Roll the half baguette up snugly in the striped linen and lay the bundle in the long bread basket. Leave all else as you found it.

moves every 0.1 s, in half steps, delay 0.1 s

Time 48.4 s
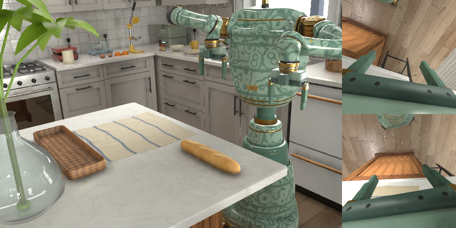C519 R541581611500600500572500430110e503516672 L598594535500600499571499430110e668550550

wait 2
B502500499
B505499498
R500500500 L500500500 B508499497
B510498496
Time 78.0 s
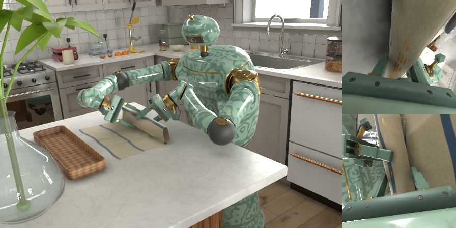C519 R458615579586550506454583468058e430588646 L461616570417556497449421465050e535605509

hold
R501500501500500500510
R501500501500500500509
L501498501499500501495
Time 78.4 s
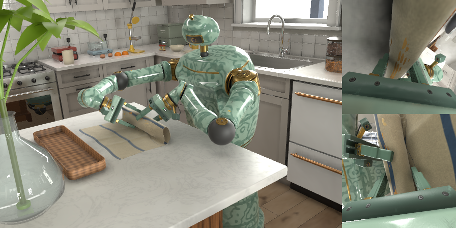C519 R458615579586550506454583468068e430588646 L461616570417556497449422465048e535604509

L501498501500500500504
R500500503499500504512 L501500501501500499500
R492502509489500517500 L500504500510500487500
R481506515478500534500 L500510500518500473500
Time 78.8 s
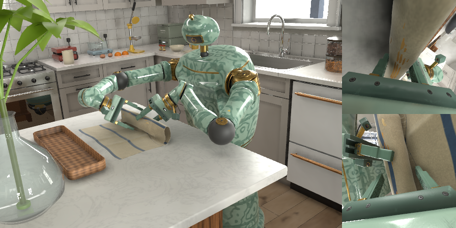C519 R458615579586551506453582468078e430588646 L461616570417556497448422465048e535604509

R472504518470500546500 L499514499523500464500
R469498521466500550500 L499514499529500458500
R475494520460500556500 L500512500530500454500
R483494517459500560495 L500510500533500451500e486480503
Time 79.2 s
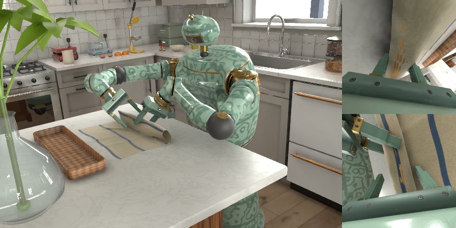C519 R452616583566575492431555453079e426583659 L460619570434575508431445453048e534599508

R492494512458500565500 L500504500536500448500e482484505
R502496504456500566500 L503502500534500447500
R508500494456498563500 L501498501534500447500
R512502484458498562494 L501492501536500448500
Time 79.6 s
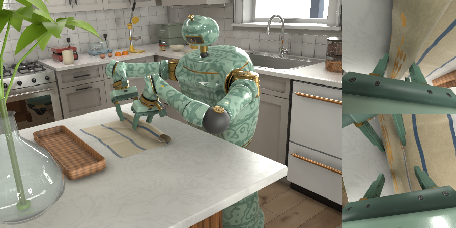C519 R450615585518590460417492444074e424580675 L460621569471590533418494443048e530595509

R514504474462500557500 L501488501531500453500
R512504467464500552495 L500486500529500458500
R511502466467498549500 L500486500526500461500
R506500467473500540495 L500486500522502468500
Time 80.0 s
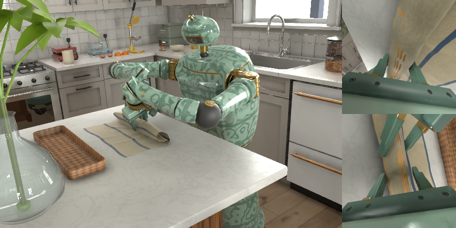C519 R452616579483575436431445453063e424580677 L459618569501584554423536447048e524590513

R504498479484500523500 L501490501514502483500
R501498493493500507495
R499498499499500501500
R499498499499500501495 L503498506501500499512
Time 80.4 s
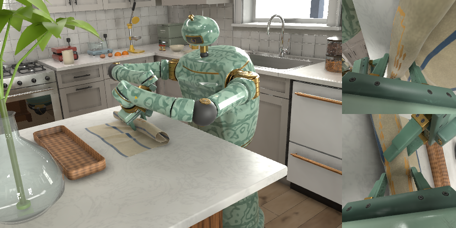C519 R453616576473565429440431459059e424581673 L459617569511579560428548450048e521589515

hold
hold
hold
R500500500503500497500 L503498500499500504512
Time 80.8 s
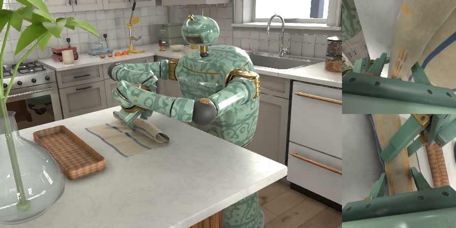C519 R453616575473564429441430460059e424581673 L459617569511578561428549450060e521589515

R499504501512500484500 L505498489492500514500
R501508501522500468500 L509496476481500526500
R503512503532502455500 L515494470474500536500
R504512504536500448500 L518492470471500542500
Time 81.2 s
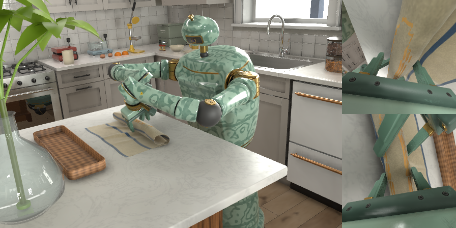C519 R453618576485577437430447452059e424581673 L461616566500585553422533446072e524589512

R506510503537500444500 L519492474470500546500
R507508504540500441500 L518494484467500549495
R507504504542500435500 L515498493464500552500e545524482
R507500504544500434500e509516447 L507500501464500552500
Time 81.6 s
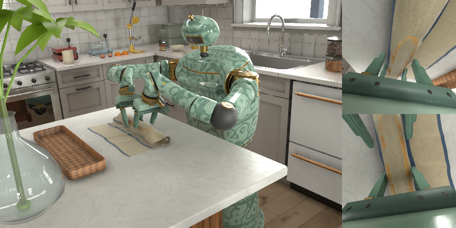C519 R454621576523590463418498443059e424582667 L465615561467589531418490443067e536590505

R507494504544502437500e511516442 L497502511466500550500
R504488504542502438500 L489504517466500550495
R503484503538500443500 L481502523469502547500
R503480503536500448500 L475498523471500545495
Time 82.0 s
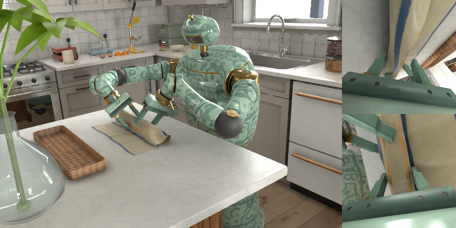C519 R455619577565576492431554452059e427585655 L463616563435576509430446452062e541597504

R503480503533500454500 L472496520474500539500
R503482503526500461500 L474494519480500533495
R501490501515500478500 L485494510486500520500
R503496500507500493500 L496496504495500509495
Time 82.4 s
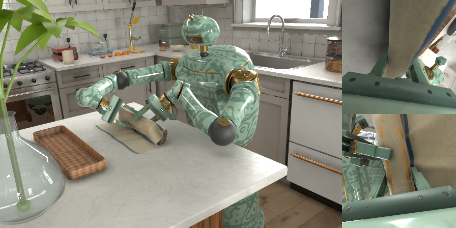C519 R455615577586551506453582467059e431586644 L458616568418557497448423464052e536605509

hold
L500498500500498500495
hold
L499498501501500501495
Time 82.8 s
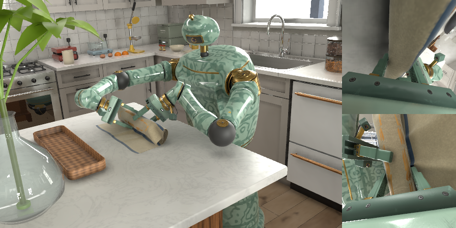C519 R455615577586550507454583469059e432586642 L458616568417556496449421465048e535606509

L500498500501500501500
hold
hold
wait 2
R501500501499500501510
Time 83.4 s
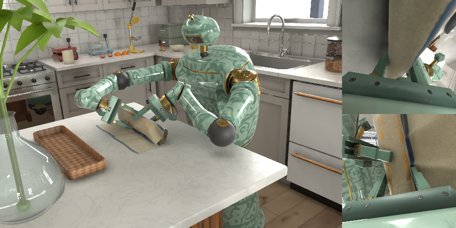C519 R455615577586550507454583469059e432586642 L458616568417555497449421465048e536606509

R499502501497500503519 L500500500501500499500
R489502509489500517500 L501506501510500487500
R476504516477500533500 L501512501518500473500
R471504522468500545500 L503514503525500463500
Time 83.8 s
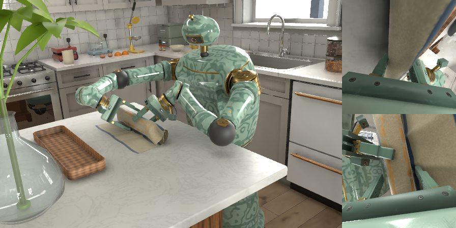C519 R453615578581558504447577464078e431585644 L458617568421561499444427461048e535605509

R472500523464500552500 L504516504527500457500
R478494523460500559500 L506512503530500454500
R485494522458500562495 L504510501533500451504
R496496516456500563500 L506506503536500448500
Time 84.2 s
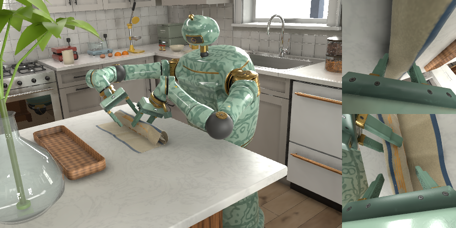C519 R448616583552584483423537447076e425581661 L458620568445582515425459449048e533599508

R507498507458500565500 L506504506537500447500
R513500495459500563500 L504500504536500448500e472486515
R518502487458500562495 L506494503533502448500
R519504477459498558500 L506490503533502451500
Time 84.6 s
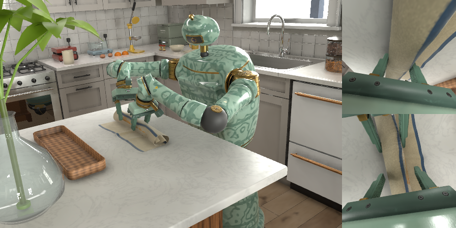C519 R449616583508588454419479445068e424579676 L459620569479590539418506443048e529594510

R518504470463498553495 L504486504529500455500
R515502467469500547500 L503484503525500463500
R509498470473500540495 L506486506522502468500
R504498482484500523500 L506492506515502481500
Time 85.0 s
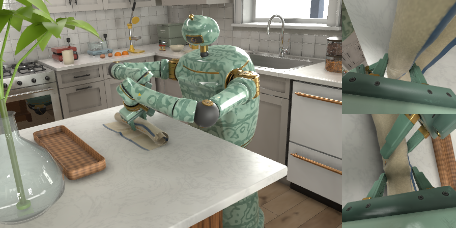C519 R453617577478570433436437456060e424580675 L459617568506582557426542448048e522590514

R496498490492500509495
R493498493
L506500511503504497512
hold
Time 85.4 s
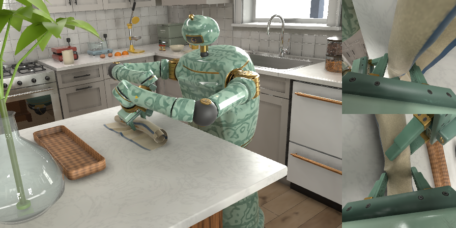C519 R453617576474565429440431459059e424581673 L459617568509579560428547449049e521589515

R494498494499502501495 L507500510
R499500499500502500495
R500500500501500499495 L504498501500502503512
R500504500511500486500 L507498490492502514500
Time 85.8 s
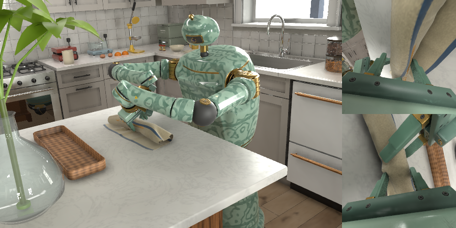C519 R453616575474565429440431459050e424581673 L460617569511579561428549450072e521589515

R500510503522502468495 L511498477482500527500
R503516503532502455500 L515494470477500536500
R504524504538500445495 L516494469471500542500
R506528506544500440500 L516494474468500545500
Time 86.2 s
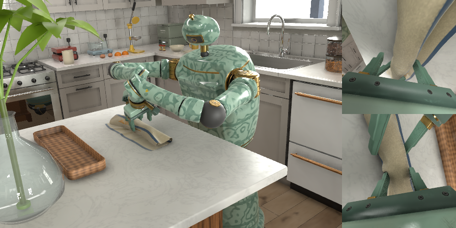C519 R452617575491580441426455450050e424580672 L462616564493587549420524445073e527589511

R510530507547500434500 L517494483467500549495
R510522507548500432500 L512498490464500552500
R510516507548498432495e507522443 L507502501464500552500e531528488
R511508505548498432500 L497502511464500552500
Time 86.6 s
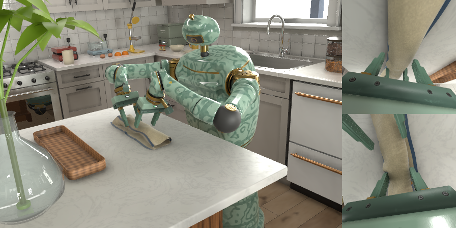C519 R453619576532590469418511444052e425581665 L465616561459588525420478445068e539592505

R510500504545500435500 L488502519466500550494
R507490504541500440500 L479500522469500547500
R509482503537500444500 L474500522471500545495
R507480501531500450500 L471496522475500540500
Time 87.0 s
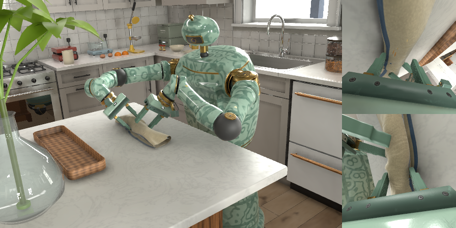C519 R454618577571570496435563457049e427584652 L462616565429571505435438456057e539599505

R509480503527498457495 L471494519478500534495
R511486503516498471500 L478496512486498523500
R521490498504496487495 L483496500496496510495
hold
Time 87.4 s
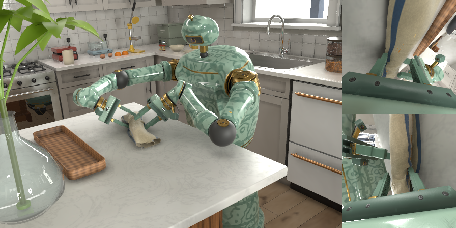C519 R452615577585553505451582470043e431585643 L460616568418557497447423466052e536605509

R523500499498496493495 L483498498500498506495
hold
R521500498500496492495 L483498495500496506495
hold
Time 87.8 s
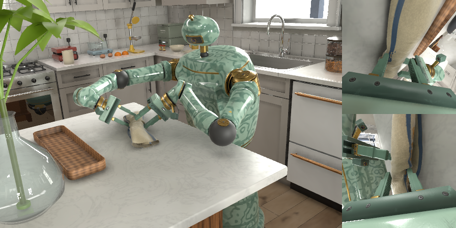C519 R452615577585553505451581469037e431585643 L460616569418558498446423466047e536605509

R523498499500496494495 L483496495500496506495
hold
R524498501500496492496 L482496496500496508495
hold
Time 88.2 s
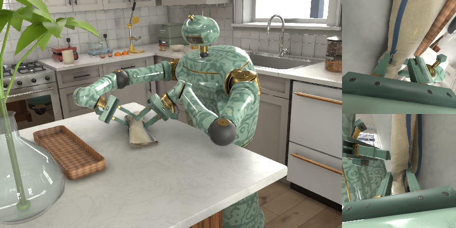C519 R452615577584553505450581469032e431585643 L460616569419558498446423466043e536605508

L482496496499494507495
hold
L480496495502496507495
hold
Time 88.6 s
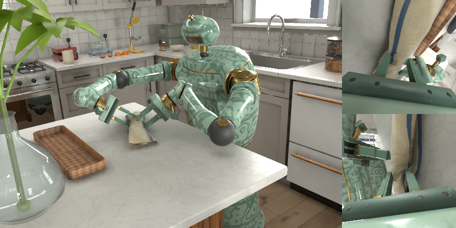C519 R452615577585553505451581470032e431585643 L460616569419558498446423466039e536605509

L480494495502496507495
L482494496
L480496495499494507495
hold
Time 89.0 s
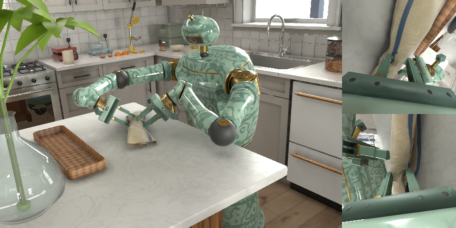C519 R452615577585553505450581470033e431585643 L460616569418558498446423466035e536605508

L480498495500496506495
hold
R527496498498494493534
L480496498
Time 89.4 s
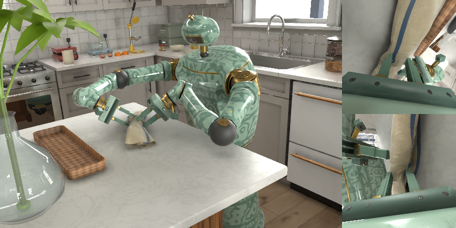C519 R452616577584554505450581470033e431585643 L460616568419558498446423466033e536605508

hold
hold
R513498501498496496510 L490508499501498501500
R502500507488496510500 L490512499510498490500
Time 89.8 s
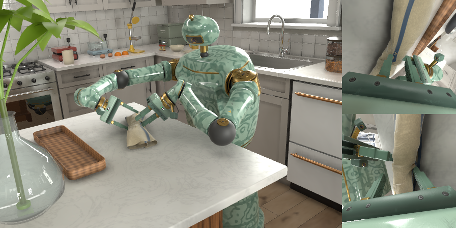C519 R453615577585553505451581469068e431585643 L459615568418557497448422465031e535605509

R486504514477498527500 L493520499518498476500
R475502520470500540500 L494522500523500464500
R472496523466500547500 L500518503527500457500
R478494523460498556500 L506518503533500451497
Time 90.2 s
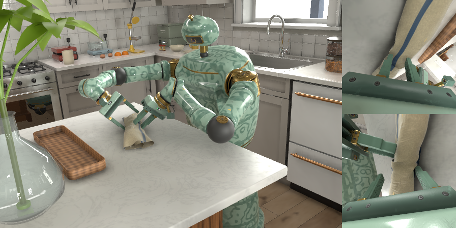C519 R450616580569572495434560456078e428583652 L458618568430571505435439455032e534603508

R486494520459498560495 L503524503536500445500e485484505
R495496514458500562500 L500528503537500441490
R502500507459500560500 L502530504535502443500
R497502494514500480500 L496506499489500514507
